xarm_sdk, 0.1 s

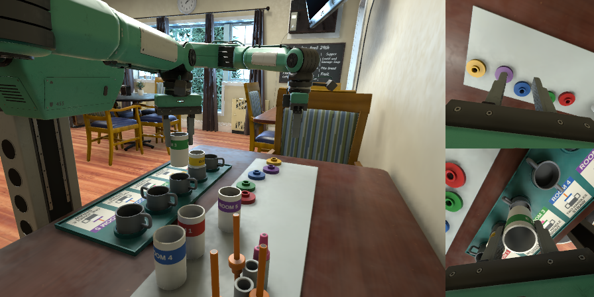R 447 12 154, 0 0 -100, -70 -72 0, 48. L 715 252 159, 0 0 -100, 15 -99 0, 42. Base. Camera 791 -539 326, -36 89 -28, 93 38 2
right.set_servo_cartesian([446.6, 12.2, 154.2, 179.9, 0.1, -44.3])
right.set_gripper_position(368)
left.set_servo_cartesian([715.2, 251.9, 158.6, 180.0, -0.1, 8.7])
left.set_gripper_position(322)
base.move(0.0, 0.0, 0.0)

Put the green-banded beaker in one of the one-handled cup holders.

right.set_servo_cartesian([444.6, 12.6, 144.3, 179.8, 0.3, -44.3])
right.set_gripper_position(322)
left.set_servo_cartesian([715.7, 251.6, 158.2, 180.0, -0.1, 8.7])
